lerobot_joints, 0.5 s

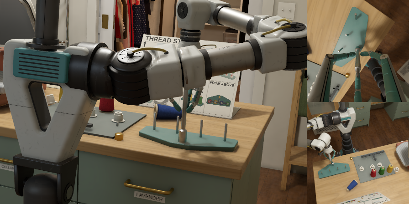R joints 121 64 -100 116 -74 97 54, 416 -238 1025, 0 0 -100, -100 4 0, 19, tips 0 -15 199, 14 8 199, -14 8 199. Torso joints 296. Base. Camera -1018 -604 1414, 92 30 -25, 32 -94 6
{"j1.pos": 120.7, "j2.pos": 63.6, "j3.pos": -100.3, "j4.pos": 115.8, "j5.pos": -74.0, "j6.pos": 97.0, "j7.pos": 54.2, "grip.pos": 11, "thumb_x.pos": 0.0, "thumb_y.pos": -15.4, "thumb_z.pos": 199.5, "index_x.pos": 14.0, "index_y.pos": 7.7, "index_z.pos": 199.5, "middle_x.pos": -13.7, "middle_y.pos": 7.8, "middle_z.pos": 199.4, "t1.pos": 296.1, "forward.pos": 0.0, "left.pos": 0.0, "turn_left.pos": 0.0}

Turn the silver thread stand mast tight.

{"j1.pos": 116.9, "j2.pos": 63.7, "j3.pos": -95.9, "j4.pos": 115.8, "j5.pos": -75.1, "j6.pos": 98.6, "j7.pos": -14.8, "grip.pos": 11, "thumb_x.pos": 0.0, "thumb_y.pos": -15.2, "thumb_z.pos": 199.5, "index_x.pos": 13.6, "index_y.pos": 7.8, "index_z.pos": 199.4, "middle_x.pos": -13.8, "middle_y.pos": 7.8, "middle_z.pos": 199.4, "t1.pos": 297.0, "forward.pos": 0.0, "left.pos": 0.0, "turn_left.pos": 0.0}
